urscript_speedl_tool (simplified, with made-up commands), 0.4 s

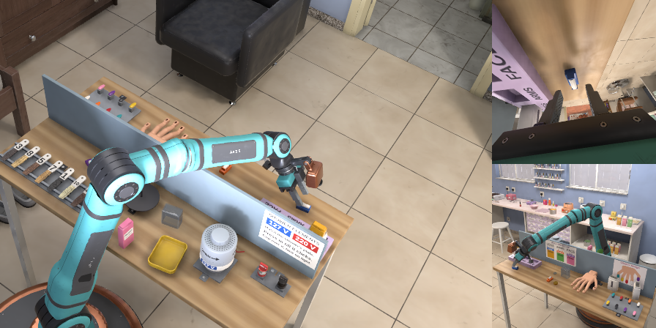R 382 1528 1216, 54 81 -24, 40 1 92, 44. Base. Camera 1583, 10 75 66, 99 -13 0

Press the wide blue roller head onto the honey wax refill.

speedl(in_tool([0.006, -0.001, 0.037, 0.00, 0.00, 0.03]), a=5)
rq_move(154)
set_base([0.000, 0.000, 0.000])
